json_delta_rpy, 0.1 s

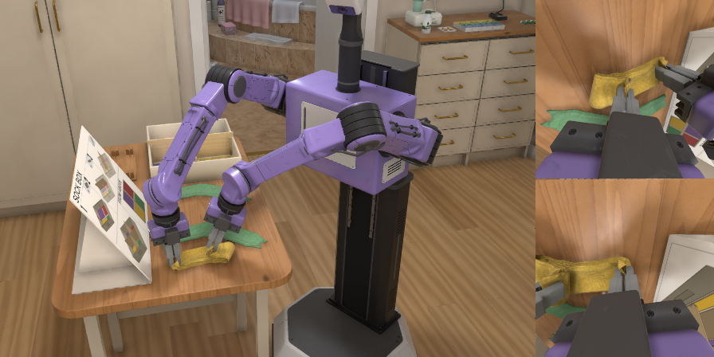R 595 -117 15, -4 2 -100, 93 -37 -4, 7. L 503 -66 46, 24 -30 -92, 59 -71 38, 5. Base. Camera 1264 917 917, -61 -62 -48, -71 71 -1

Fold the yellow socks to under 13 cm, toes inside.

{"left": {"grip": 0.28}}
